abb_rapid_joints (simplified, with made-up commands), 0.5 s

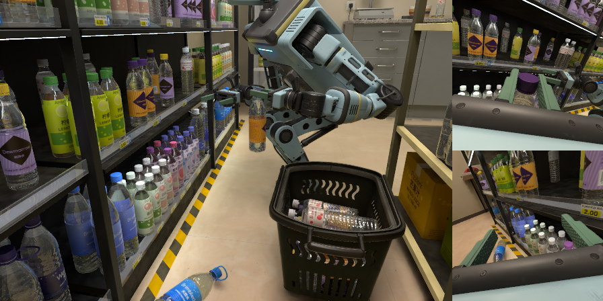R joints 27 2 -36 129 -11 -24 0, 484 20 548, 86 52 -4, 52 -86 1, 110. L joints -3 29 42 133 140 -55 -83, 383 327 636, 65 -76 9, -76 -65 2, 31. Torso joints 71. Base. Camera 742 1393 843, -21 -91 -35, -97 23 -2
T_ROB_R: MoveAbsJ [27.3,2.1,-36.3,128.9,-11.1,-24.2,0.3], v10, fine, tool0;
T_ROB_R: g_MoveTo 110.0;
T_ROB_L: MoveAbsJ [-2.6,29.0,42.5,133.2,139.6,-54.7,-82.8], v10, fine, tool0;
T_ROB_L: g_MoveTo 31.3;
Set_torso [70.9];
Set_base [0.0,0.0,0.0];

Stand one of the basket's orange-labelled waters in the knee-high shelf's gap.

T_ROB_R: MoveAbsJ [27.3,2.2,-36.3,128.8,-11.0,-24.0,0.4], v10, fine, tool0;
T_ROB_L: MoveAbsJ [20.2,48.8,20.8,132.0,137.8,-41.6,-74.0], v300, fine, tool0;
T_ROB_L: g_MoveTo 21.4;
Set_torso [71.8];
Set_base [-0.1,-0.1,0.0];
